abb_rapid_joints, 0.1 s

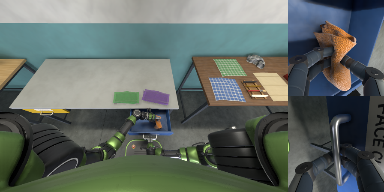R joints -90 -25 90 -11 -66 95, 207 -54 679, 77 0 -64, 64 0 77, 0, tips 0 -1 143, 12 0 144, -12 0 144. L joints -30 -6 80 81 -58 81, 355 -121 756, 0 -56 -83, 0 -83 56, 4, tips 0 10 143, 12 -11 144, -12 -10 144. Torso joints 668. Base. Head 0 60. Camera 100 -1 1657, 50 0 -87, 0 -100 0
T_ROB_R: MoveAbsJ [-90.4,-25.4,90.5,-11.3,-65.7,95.1], vmax, fine, tool0;
T_ROB_R: g_MoveTo 0.0;
T_ROB_R: Set_thumb [0.0,-1.1,142.5];
T_ROB_R: Set_index [11.5,0.3,143.9];
T_ROB_R: Set_middle [-11.5,0.0,144.1];
T_ROB_L: MoveAbsJ [-30.0,-6.1,80.1,80.8,-57.6,81.0], vmax, fine, tool0;
T_ROB_L: g_MoveTo 3.6;
T_ROB_L: Set_thumb [0.0,10.5,142.7];
T_ROB_L: Set_index [11.5,-10.5,144.0];
T_ROB_L: Set_middle [-11.5,-10.0,144.2];
Set_torso [667.7];
Set_base [0.0,0.0,0.0];
Set_head [0.0,60.0];

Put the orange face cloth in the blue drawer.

T_ROB_R: MoveAbsJ [-91.3,-25.5,91.0,-11.2,-66.2,95.9], vmax, fine, tool0;
T_ROB_R: Set_thumb [0.0,24.1,124.5];
T_ROB_R: Set_index [11.5,-18.7,132.0];
T_ROB_R: Set_middle [-11.5,-19.0,132.4];
T_ROB_L: MoveAbsJ [-25.4,-7.4,79.5,82.6,-61.9,77.2], vmax, fine, tool0;
T_ROB_L: g_MoveTo 0.0;
T_ROB_L: Set_thumb [0.0,-15.0,127.3];
T_ROB_L: Set_index [11.5,10.2,134.1];
T_ROB_L: Set_middle [-11.5,10.7,134.7];
Set_base [-0.1,-0.1,0.0];
